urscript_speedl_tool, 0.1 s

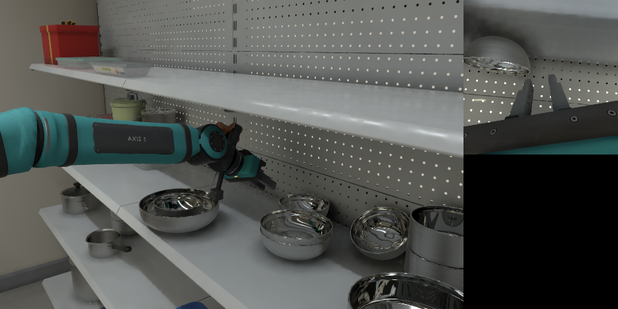R 88 345 998, 68 58 45, -68 27 68, 26. Camera 430, 0 26 97, 100 0 0

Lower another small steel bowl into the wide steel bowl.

speedl(in_tool([0.014, -0.065, 0.078, -0.06, 0.03, 0.07]), a=5)
rq_move(195)
